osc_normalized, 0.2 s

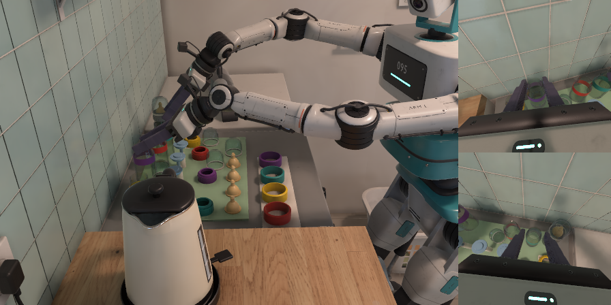R 744 -254 150, 64 -9 -77, -14 -99 0, 52. L 817 -28 165, 81 -29 -51, -33 -94 0, 43. Base. Camera 738 1024 679, -12 -87 -47, -99 16 -4

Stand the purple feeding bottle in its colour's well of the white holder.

[0.000, 0.000, 0.000, 0.000, 0.000, 0.000, 0.19, -0.089, -0.027, 0.213, 0.000, 0.000, 0.000, 0.42, 0.000, 0.000, 0.000]
